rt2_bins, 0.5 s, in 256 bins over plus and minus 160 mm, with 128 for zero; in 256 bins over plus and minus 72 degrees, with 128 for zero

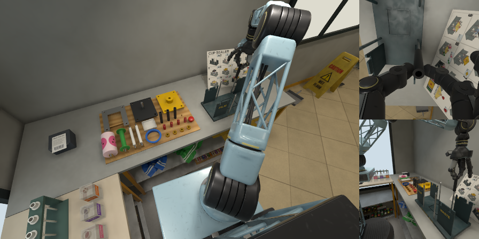R 735 -515 290, 2 0 -100, 100 8 2, 12, tips 0 -20 175, 30 95 176, 0 16 177, -30 95 176. Base. Head -19 53. Camera 10 179 887, 57 -20 -80, -33 -94 0

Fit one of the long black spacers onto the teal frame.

0 128 128 50 128 128 128 255 128 128 128 128 128 128 128 128 128 128 128 128 128 128 128 128 128
